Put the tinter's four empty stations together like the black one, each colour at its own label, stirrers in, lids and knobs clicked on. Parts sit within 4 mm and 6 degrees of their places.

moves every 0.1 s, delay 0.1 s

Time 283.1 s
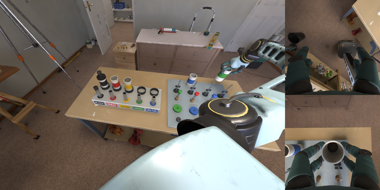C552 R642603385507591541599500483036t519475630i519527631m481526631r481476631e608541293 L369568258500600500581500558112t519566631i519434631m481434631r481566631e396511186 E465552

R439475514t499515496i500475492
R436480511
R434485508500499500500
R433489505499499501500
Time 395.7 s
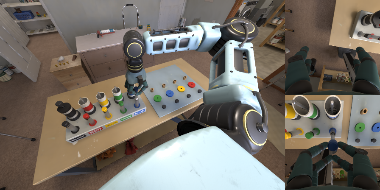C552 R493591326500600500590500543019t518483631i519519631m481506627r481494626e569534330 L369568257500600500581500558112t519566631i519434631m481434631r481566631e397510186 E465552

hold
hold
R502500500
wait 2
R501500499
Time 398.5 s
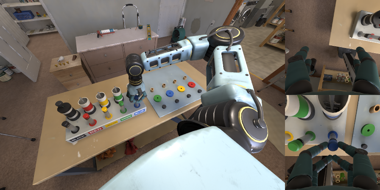C552 R492611328501600500590499544019t518483631i519519631m481506627r481494626e566539333 L370568257500600500581500558112t519566631i519434631m481434631r481566631e397510186 E465552

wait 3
Rt500507498i500488496m500496498r500504498
R501499500t500499500i500500501m500499500r500499500
Rt500498500i500502500m500502500r500498500
R501498500t500496500i500504500m500504500r500496500
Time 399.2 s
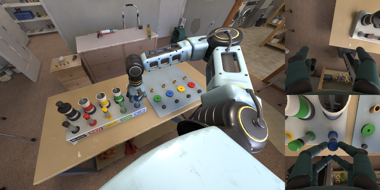C552 R492611328501600500590499543022t518482631i519521632m481506627r481493627e566540333 L369569257500600500581500558112t519566631i519434631m481434631r481566631e397510186 E465552

Rt500490500i500510499m500514502r500487502
R501496499t500478500i500522499m500528504r500473504
R501485499t500471500i500529500m500538504r500463504
R504474500i500521500m500531502r500470502
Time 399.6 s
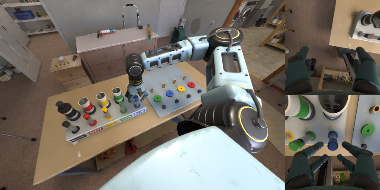C552 R492610328500600500590500544053t518465631i519535631m481525630r481475630e567540333 L370568257500600500581500558112t519566631i519434631m481434631r481566631e397510186 E465552

R515469507r500481500
R527472514r500491500
R542482522m500504500
R552492527m500502500
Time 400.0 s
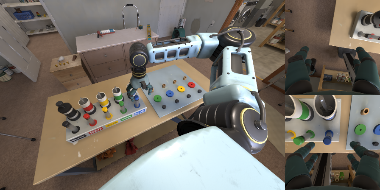C552 R498601331500600500590500543085t518449631i519551631m481549631r481451631e572539330 L370569257500600500581500558112t519566631i519434631m481434631r481566631e397510186 E465552

R557501531r500499500
R559506532
R558510531
R558512531
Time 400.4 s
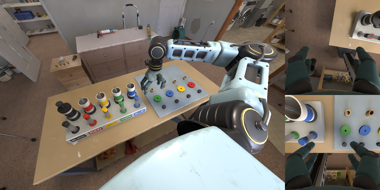C552 R513600340499600500590501544086t518449631i519551631m481550631r481449631e588546322 L369568257500600500581500558112t519566631i519434631m481434631r481566631e396510186 E465552

R558514530
R558515531e522520472
R558517531e518520475
R558517531
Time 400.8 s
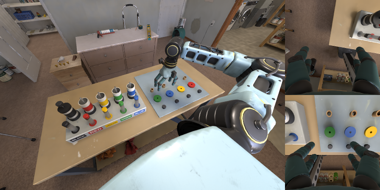C552 R533605351499600500590501544086t518449631i519551631m481550631r481449631e599554311 L369568257500600500581500558112t519566631i519434631m481434631r481566631e396510186 E465552

R557518530
R557519530
R557520530
R557520530
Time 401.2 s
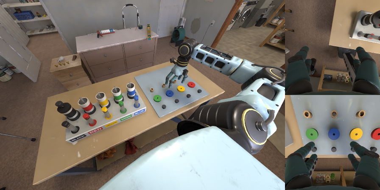C552 R554611363499600499590501544086t518449631i519551631m481550631r481449631e603559305 L369568258500600500581500558112t519566631i519434631m481434631r481566631e396510186 E465552

R557521530e501502498
R556522530e498502503
R555523530
R555524530
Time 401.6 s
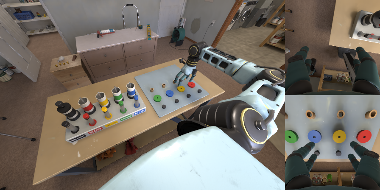C552 R573619374499600499590501543086t518449631i519551631m481550631r481449631e604559303 L369568258500600500581500558112t519566631i519434631m481434631r481566631e396510186 E465552

R555526529
R553527528
R548528526
R542528522
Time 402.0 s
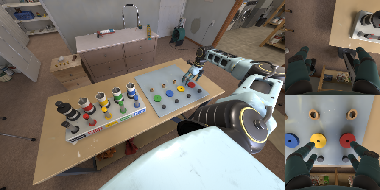C552 R591628384499600499590501543086t518449631i519551631m481550631r481449631e600557308 L369568258500600500581500558112t519566631i519434631m481434631r481566631e396510186 E465552

R530524516502500498500
R519519510e483501517
R509512505e490503509
Re495503504
